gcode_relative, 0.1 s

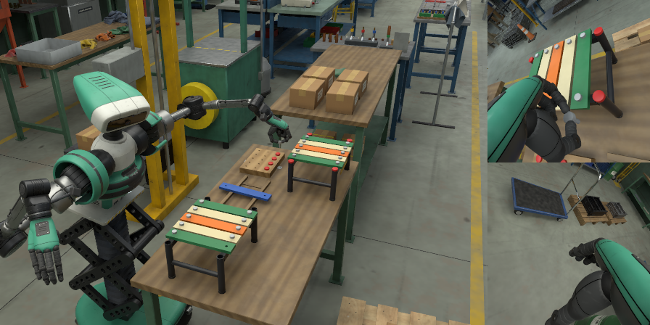R 286 -576 305, 0 1 -100, 70 -71 0, 96, tips 15 -12 123, 21 106 124, 4 106 125, -13 107 122, -28 104 102. L 564 511 227, 0 0 -100, -88 -47 -1, 5, tips 18 -32 106, 18 -60 108, 7 -45 63, -10 -43 56, -22 -42 51. Base. Camera 1175 -1304 1179, -35 80 -48, 92 39 -2

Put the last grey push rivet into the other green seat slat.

T2 G91 G1 X2.0 Y-24.4 Z-0.1 A0.2 B-0.1 C-2.1 S0.0
